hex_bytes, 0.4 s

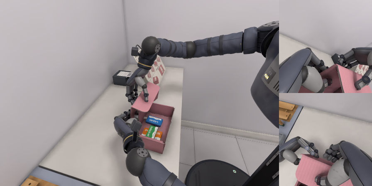R -17 344 451, 21 82 -53, -85 43 32, 51, tips 17 12 125, 21 78 125, 4 78 125, -12 79 121, -27 81 109. L -49 380 422, 33 14 93, 94 1 -34, 3, tips 13 -26 123, 21 -43 123, 4 -44 124, -13 -47 121, -27 -49 109. Base. Camera 543, -2 56 83, 100 4 0

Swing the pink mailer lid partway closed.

7CA8378037A080A7C7A137E382B7FB800800800800800800800800800800800800800800800800800800FFF8008008007FE7E08138008008008008008007EE7FB802800800800
